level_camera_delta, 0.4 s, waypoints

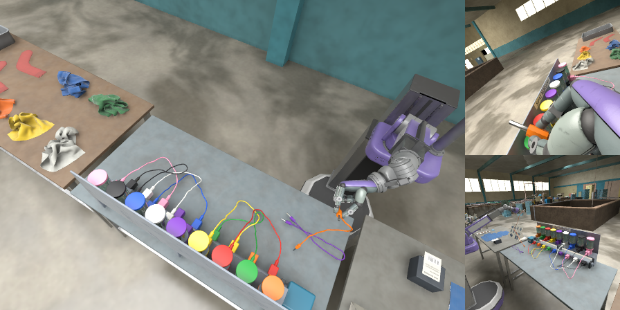R 372 725 297, -45 45 -77, -86 0 50, 0, tips 16 35 122, 16 59 122, 8 33 70, -8 28 64, -17 31 56. Base. Camera 1309, 5 83 56, 100 -6 0

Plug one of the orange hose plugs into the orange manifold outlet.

R480601549516500491500t504531483i506469485m499500500r500500500l500500500 B500500500
